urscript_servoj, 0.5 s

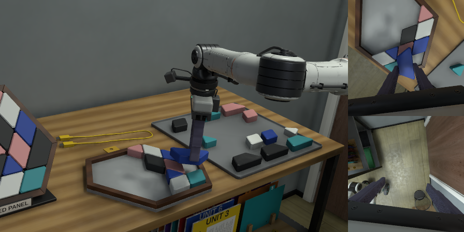R joints -40 125 36 75 118 -88 6, 483 -473 226, 0 0 -100, 0 -100 0, 128. L joints 69 114 -79 116 -86 79 70, 245 537 81, 0 -1 -100, 93 -38 0, 46. Torso joints 330. Base. Camera -821 1101 692, 83 -39 -39, -37 -92 11
servoj([-0.7022, 2.1802, 0.6269, 1.3075, 2.0520, -1.5336, 0.1114]) # right
rq_move(0) # right
servoj([1.2036, 1.9922, -1.3781, 2.0329, -1.4964, 1.3775, 1.2288]) # left
rq_move(164) # left
set_torso([0.330])
set_base([0.000, 0.000, 0.0000])

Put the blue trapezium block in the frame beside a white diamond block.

servoj([1.1803, 2.1029, -1.4257, 1.8860, -1.4394, 1.3321, 1.3315]) # left
rq_move(184) # left
set_base([0.000, 0.000, 0.0001])
